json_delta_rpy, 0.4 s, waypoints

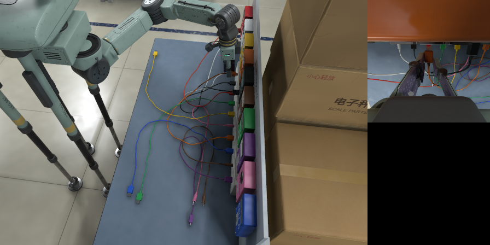R 769 101 185, 17 0 -99, 1 -100 0, 19. Base. Camera 693 -717 975, -8 56 -82, 99 14 0

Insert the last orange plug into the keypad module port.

{"arm": {"position": {"x": 7.2, "y": -1.3, "z": 0.0}, "grip": 0.00}}
